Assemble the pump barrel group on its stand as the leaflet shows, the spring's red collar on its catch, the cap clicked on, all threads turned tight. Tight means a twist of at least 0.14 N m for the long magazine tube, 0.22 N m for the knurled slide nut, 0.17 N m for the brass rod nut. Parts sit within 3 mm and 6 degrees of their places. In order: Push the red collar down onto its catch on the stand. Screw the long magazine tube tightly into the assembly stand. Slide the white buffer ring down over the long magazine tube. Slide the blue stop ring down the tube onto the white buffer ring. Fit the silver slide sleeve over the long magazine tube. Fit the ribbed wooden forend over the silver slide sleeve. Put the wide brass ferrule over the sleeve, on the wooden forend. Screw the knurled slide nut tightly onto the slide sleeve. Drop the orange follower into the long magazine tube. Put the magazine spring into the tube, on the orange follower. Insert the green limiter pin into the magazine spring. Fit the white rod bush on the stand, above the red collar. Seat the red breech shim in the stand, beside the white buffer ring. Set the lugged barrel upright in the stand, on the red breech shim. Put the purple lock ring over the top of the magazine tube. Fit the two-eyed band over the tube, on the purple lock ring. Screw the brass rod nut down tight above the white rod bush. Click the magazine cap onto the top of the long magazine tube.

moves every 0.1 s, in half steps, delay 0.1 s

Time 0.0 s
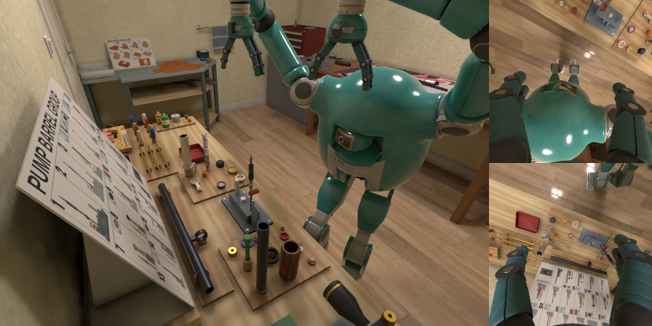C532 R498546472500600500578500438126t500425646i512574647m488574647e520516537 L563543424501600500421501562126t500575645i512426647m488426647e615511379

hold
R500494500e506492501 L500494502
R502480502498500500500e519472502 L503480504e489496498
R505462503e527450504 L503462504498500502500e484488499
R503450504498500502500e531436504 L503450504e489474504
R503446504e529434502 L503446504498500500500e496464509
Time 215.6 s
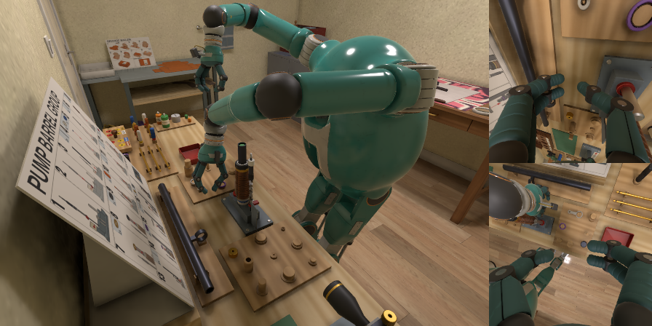C532 R473567475490594468425514565045t500468630i512530630m488531630e508515563 L472627418485595471586527543025t500522645i512479646m488480646e520539380

L500500502500500502500i500498501
L500500500
hold
L497500496
L488498484499500506500
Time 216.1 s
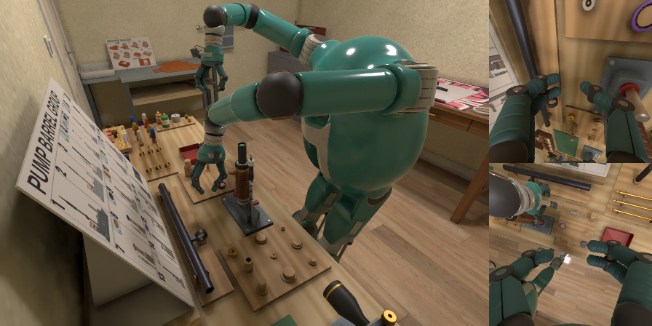C532 R473567475490594468425514565045t500468630i512530630m488531630e508515563 L472627418484595471586527543029t500523645i512477647m488478646e520539380

L477496468501500514500
L463494449500502520500
L454496436501504526500
L451500431500504529500
L453506430498502529500
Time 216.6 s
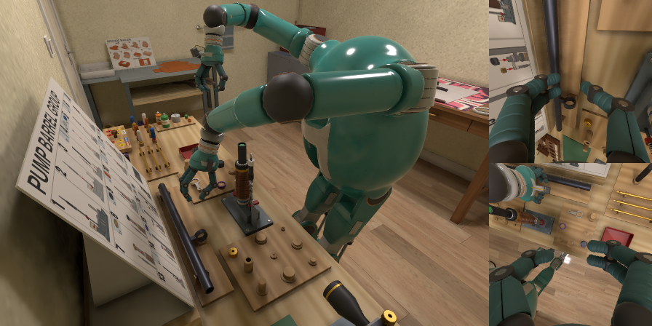C532 R473567475490594468425514565045t500468630i512530630m488531630e509515563 L461626404465590472580544541029t500523645i512477647m488478646e523537370

L464520436496502529500
L481534447495504526500
L497538466497504517500
L507532484498502509500
L505520497
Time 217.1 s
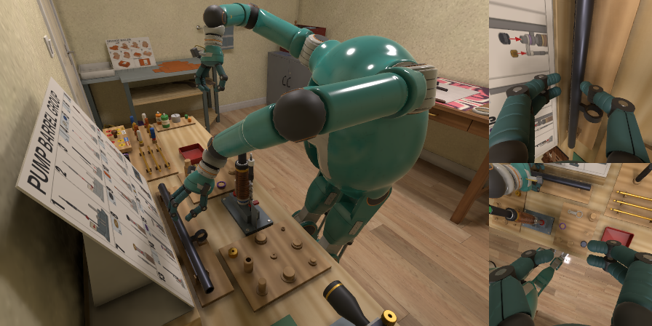C532 R473567475490594468425514565045t500468630i512530630m488531630e508515563 L457634392449581470571559538029t500523645i512477647m488478646e527543363

L502508500
hold
hold
L500502500
L498510498502500500500
L495520497
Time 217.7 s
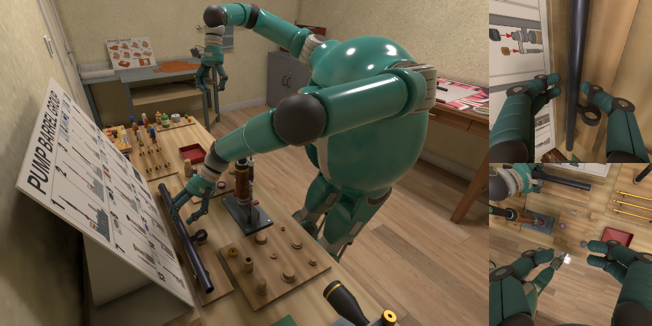C532 R473567475490594468425514565045t500468630i512530630m488531630e509515563 L457635392448580470571560538029t500523645i512477647m488478646e527545363

L493524495
L493522495
L493518497
L496516499
L496510499
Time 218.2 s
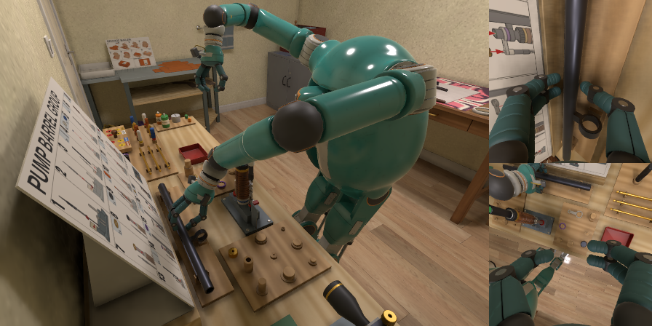C532 R473567475490594468425514565045t500468630i512530630m488531630e509515563 L455641391448581471571559538029t500523645i512477647m488478646e526549365

L498504498502498500500
hold
L500500500500500500500
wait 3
L502498498t500496500i500504500m500503500
Lt500492500i500508500m500507500
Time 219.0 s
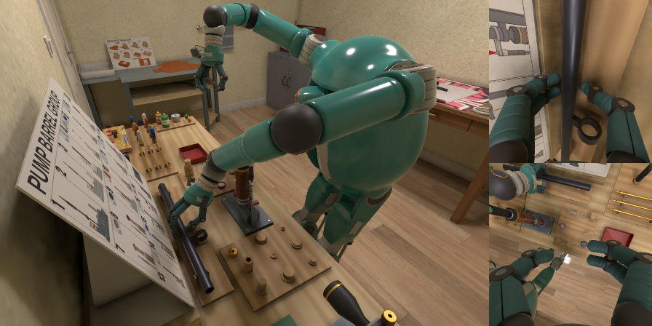C532 R473567475490594468425514565045t500468630i512530630m488531630e508515563 L455642390449581471571559539029t500523645i512477647m488478646e526549365

Lt500494498i500506498m500505499
Lt500487494i500511495m500511496
Lt500478489i500518492m500517493
Lt500477488i500518492m500518492
Lt500476489i500519493m500519493
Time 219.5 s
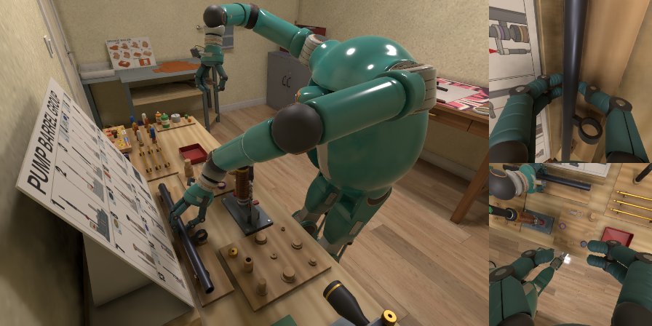C532 R473567475490594468425514565045t500468630i512530630m488531630e508515563 L455641390449581471571559539018t500518644i512482645m488482645e526549364

hold
hold
Lm500520492
hold
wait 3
L500496500
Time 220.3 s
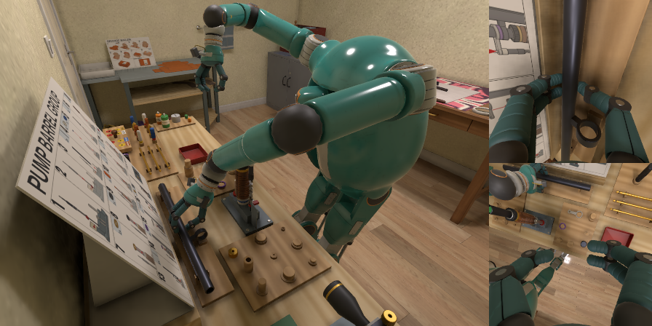C532 R473567475490594468425514565045t500468630i512530630m488531630e509515563 L455642390449581471571559539017t500517644i512483646m488483646e526549364

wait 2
L500492500
L500488500
L500478502
L501470504502502500500
L503462504504504499500
L509452504508506498500
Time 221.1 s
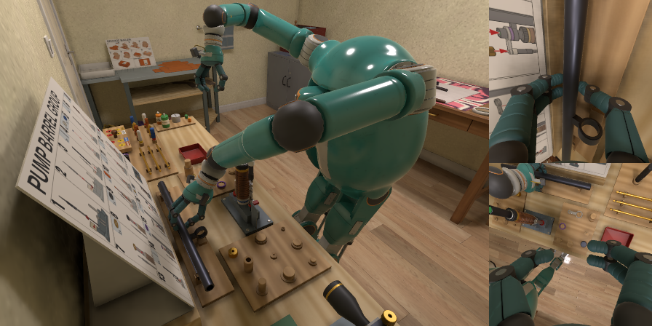C532 R473567475490594468425514565045t500468630i512530630m488531630e509514563 L455637390449581472571558539018t500518645i512483646m488483646e527545363

L511440506511508496500
L512436508513510495500
L515432511517514492500
L519430512521518492500
L521428512525520491500e537450464
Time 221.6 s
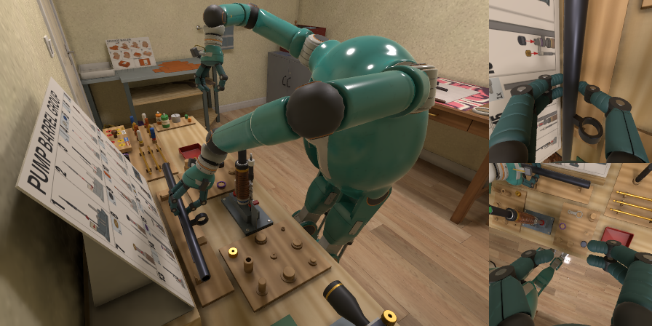C532 R473567475490594468425514565045t500468630i512530630m488531630e509515563 L458622393451586488578550538018t500518645i512484646m488483646e534533353

L523430514526520488500
L522428516528522488500
L520430518529522490500
L520432518529522490500
L518434519529522490500
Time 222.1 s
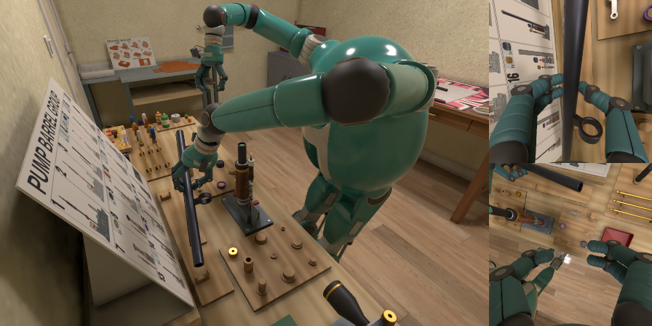C532 R473567475490594468425514565045t500468630i512530630m488531630e508515563 L464604398460590520589532532018t500518645i512484646m488483646e545526345

L516438519529520490500
L516440519529520490500
L516442519531522490500
L515444521531522491500
L513448522529520492500
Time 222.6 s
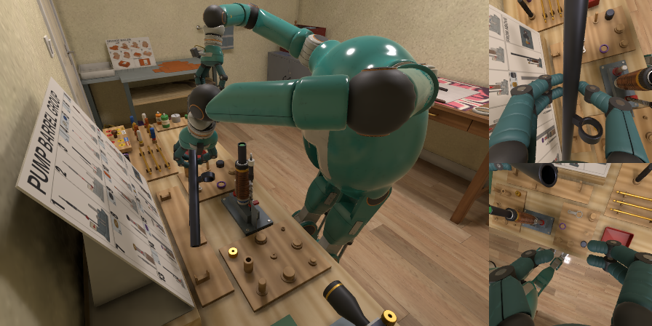C532 R473567475490594468425514565045t500468630i512530630m488531630e508515563 L468590403474584547596518522018t500518645i512483646m488483646e548529341

L513450524529520490500
L513452524531520490500t500475487i500517493m500518492
L513456524531520491500
L513460524531518491500
L516462527531518491500
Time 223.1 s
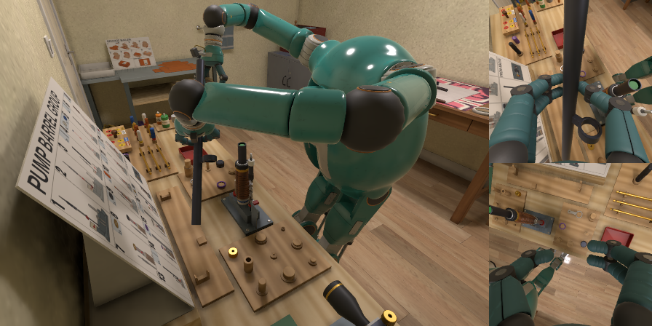C532 R473567475490594468425514565045t500468630i512530630m488531630e508515563 L472576411493566575600505505018t500518644i512483646m488483646e545537342

L518466527531520491500e484542512
L520468528531520491500e484558513
L522472528531518491500e486566513
L527474529531516493500t500477489m500519492e489566515
L531478530533518493500e492570518
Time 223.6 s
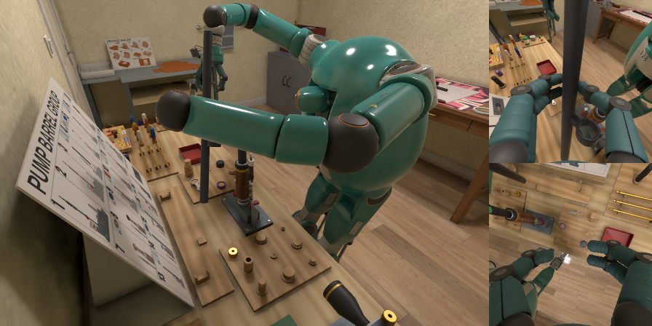C532 R472567475490594468425514565045t500468630i512530630m488531630e508515563 L477568419512542590599498488017t500517644i512483646m488482646e541552345

L533480530533518493500e494568522
L533486530531516491500e496568521
L535486530529514492500e500564520
L532490526523512495500e503558522
L529490522522510495500e505552522
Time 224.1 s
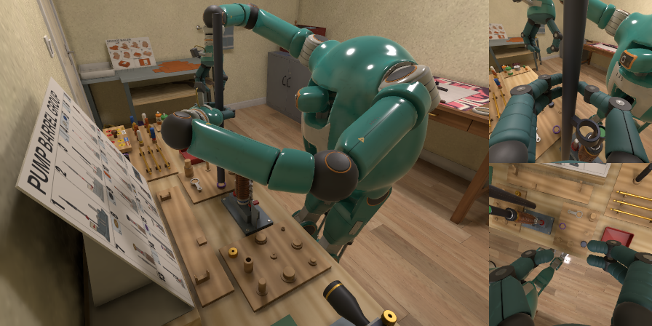C532 R472567475490594468425514565045t500468630i512530630m488531630e508515563 L487564428527513595596497473017t500517644i512483646m488483646e541570351

L524492517518508496500e504542520
L519496512514506497500e503534516
L514496509508504498500e502524512
L509498506504504499500e502518510
L505496503
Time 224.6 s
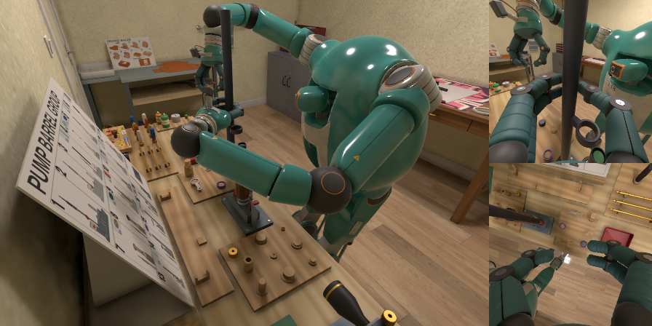C532 R473567475490594468425514565045t500468630i512530630m488531630e508515563 L492562431533501594594499467017t500517644i512483646m488482646e542579355

hold
hold
L502498500
L505498497500498500500
L507500492
